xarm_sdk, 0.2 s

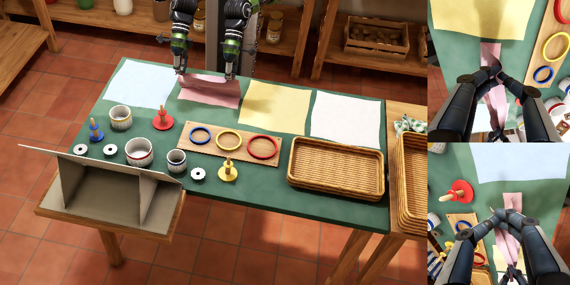R 472 -89 145, 13 0 -99, -99 0 -13, 0, tips 0 -4 144, 12 2 145, -12 4 146. L 455 94 139, 13 0 -99, 99 0 13, 0, tips 0 4 145, 12 -4 146, -12 -3 146. Base. Camera 1642 294 1187, -63 -13 -76, -23 97 1
right.set_servo_cartesian([472.0, -89.5, 145.5, -172.5, 0.1, -90.0])
right.set_gripper_position(0)
right.move_thumb(0.0, -4.2, 144.3)
right.move_index(11.5, 1.7, 145.4)
right.move_middle(-11.5, 4.4, 145.8)
left.set_servo_cartesian([454.5, 94.1, 138.8, 172.6, 0.0, 89.9])
left.set_gripper_position(0)
left.move_thumb(0.0, 3.7, 145.0)
left.move_index(11.5, -4.2, 146.2)
left.move_middle(-11.5, -2.9, 146.3)
base.move(0.0, 0.0, 0.0)

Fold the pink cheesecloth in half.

right.set_servo_cartesian([473.0, -89.5, 179.8, -173.2, -0.2, -90.0])
right.move_thumb(0.0, 26.7, 122.3)
right.move_index(11.5, -21.6, 131.5)
right.move_middle(-11.5, -19.6, 131.8)
left.set_servo_cartesian([458.7, 93.9, 171.1, 173.1, -0.2, 89.9])
left.move_thumb(0.0, -28.6, 122.3)
left.move_index(11.5, 21.5, 130.4)
left.move_middle(-11.5, 23.2, 130.3)
base.move(0.1, 0.0, 0.0)
